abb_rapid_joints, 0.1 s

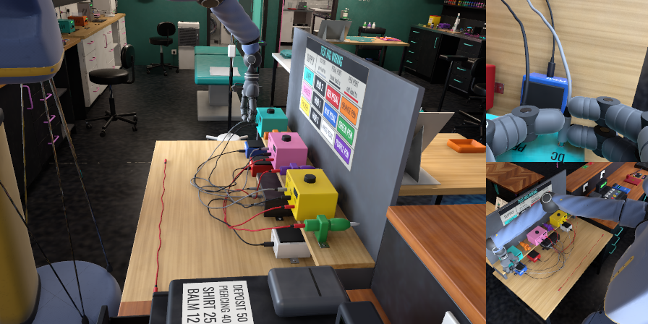R joints 87 0 -121 57 -71 12 67, 885 32 939, -6 -14 -99, 12 98 -14, 2, tips 0 -14 159, 15 10 160, -15 11 160. Torso joints 920. Base. Camera 304 -1469 1501, 32 85 -43, 94 -33 5
MoveAbsJ [87.4,-0.3,-121.0,57.4,-70.5,12.5,66.9], vmax, fine, tool0;
g_MoveTo 2.3;
Set_thumb [0.0,-14.3,158.6];
Set_index [15.2,10.2,160.0];
Set_middle [-15.2,10.9,159.9];
Set_torso [920.1];
Set_base [0.0,0.0,0.0];

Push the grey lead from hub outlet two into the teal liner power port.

MoveAbsJ [87.3,-0.6,-121.2,56.4,-70.5,12.8,66.2], vmax, fine, tool0;
g_MoveTo 0.0;
Set_thumb [0.0,-10.2,156.5];
Set_index [15.2,7.1,159.0];
Set_middle [-15.2,7.9,158.9];
